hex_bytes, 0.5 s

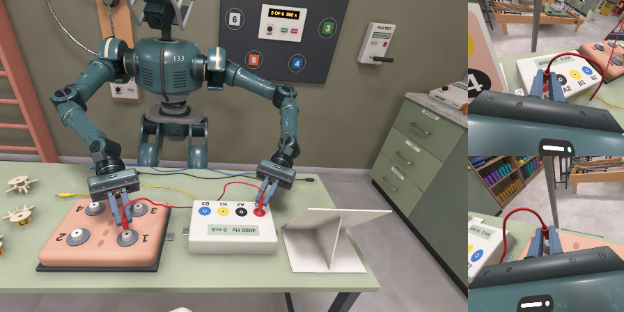R -222 451 402, 47 39 -79, -86 -1 -52, 12. L 121 464 512, -44 39 -81, -87 1 48, 12. Base. Camera 564, 5 53 84, 100 -9 0

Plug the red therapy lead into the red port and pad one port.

7717FF844800800800FFF7707FE83D7F67F77E7FFF800800800
